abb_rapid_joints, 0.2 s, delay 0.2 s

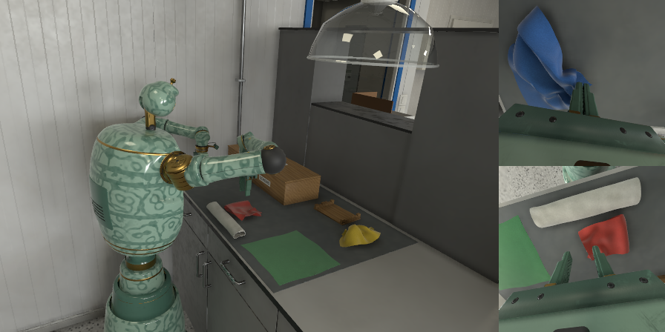R joints 126 56 -110 130 -106 100 -128, 371 -227 1042, -1 0 -100, 23 97 0, 39. L joints 99 50 -98 104 -123 100 2, 485 250 949, 1 1 -100, -38 -93 -2, 1. Torso joints 317. Base. Camera -532 -1219 1644, 64 69 -34, 74 -67 5
T_ROB_R: MoveAbsJ [125.8,56.4,-110.4,129.5,-106.4,100.0,-127.9], vmax, fine, tool0;
T_ROB_R: g_MoveTo 39.4;
T_ROB_L: MoveAbsJ [98.7,50.0,-98.2,104.3,-123.1,99.6,1.8], vmax, fine, tool0;
T_ROB_L: g_MoveTo 1.4;
Set_torso [316.8];
Set_base [0.0,0.0,0.0];

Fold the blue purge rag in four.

T_ROB_L: MoveAbsJ [105.1,48.1,-97.0,104.4,-120.1,104.5,-6.4], vmax, fine, tool0;
T_ROB_L: g_MoveTo 0.0;
Set_base [0.0,0.1,0.0];
